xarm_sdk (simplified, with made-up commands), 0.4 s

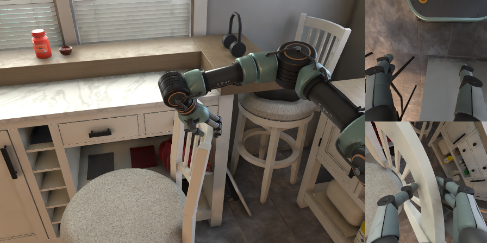R 310 -633 1139, -50 -26 -83, -82 45 35, 32, tips 0 -25 146, 12 23 147, -12 23 147. L 99 302 533, 10 8 -99, -99 3 -10, 126, tips 0 75 146, 12 -74 147, -12 -74 147. Camera 555 131 1712, -17 -81 -56, -98 21 0
right.set_servo_cartesian([309.8, -633.2, 1138.7, 156.9, -25.9, -108.0])
right.set_gripper_position(212)
right.move_thumb(0.0, -25.1, 145.7)
right.move_index(11.5, 23.5, 146.8)
right.move_middle(-11.5, 23.5, 146.8)
left.set_servo_cartesian([99.4, 301.8, 533.1, -174.4, 4.5, -91.4])
left.set_gripper_position(850)
left.move_thumb(0.0, 74.8, 145.6)
left.move_index(11.5, -73.6, 146.7)
left.move_middle(-11.5, -73.6, 146.7)

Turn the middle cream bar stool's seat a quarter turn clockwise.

right.set_servo_cartesian([309.7, -633.0, 1138.9, 156.8, -25.9, -108.0])
right.set_gripper_position(165)
right.move_thumb(0.0, -25.4, 145.8)
right.move_index(11.5, 15.6, 146.8)
right.move_middle(-11.5, 15.6, 146.8)
left.set_servo_cartesian([99.4, 301.8, 533.0, -174.3, 4.4, -91.4])
